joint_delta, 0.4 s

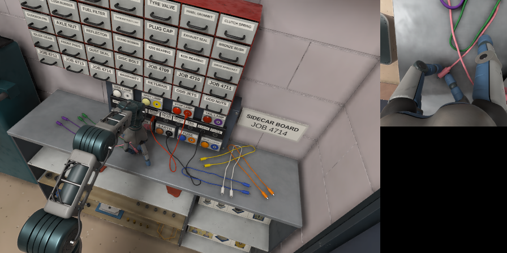R joints -37 34 57 58 0 65 32, 708 121 718, 1 0 -100, 86 -50 1, 15, tips 0 -17 157, 105 0 153, 0 17 158, -103 0 153. Torso joints 439. Base. Camera 41 -232 1644, 71 12 -70, 30 -94 14

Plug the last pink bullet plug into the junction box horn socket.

R501501505501493498504492t500505500i520500485m500495500r479500485 B500500500
